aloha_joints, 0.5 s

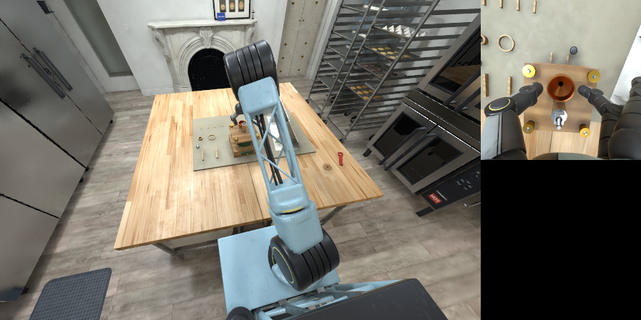R joints -13 44 -23 85 27 42 66, 885 -26 1116, 24 1 -97, 6 -100 0, 67, tips 0 -46 176, 30 124 157, 0 44 178, -30 121 160. Torso joints 645. Base. Camera 15 186 1791, 62 -14 -77, -22 -98 0
[-0.223, 0.766, -0.405, 1.491, 0.463, 0.726, 1.154, 0.44, 0.000, -0.046, 0.176, 0.030, 0.124, 0.157, 0.000, 0.044, 0.178, -0.030, 0.121, 0.160, 0.645, 0.000, 0.000, 0.000]

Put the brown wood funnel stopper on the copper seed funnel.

[-0.228, 0.749, -0.415, 1.481, 0.452, 0.754, 1.164, 0.44, 0.000, -0.047, 0.176, 0.030, 0.125, 0.157, 0.000, 0.045, 0.178, -0.030, 0.125, 0.156, 0.645, 0.000, 0.000, 0.000]
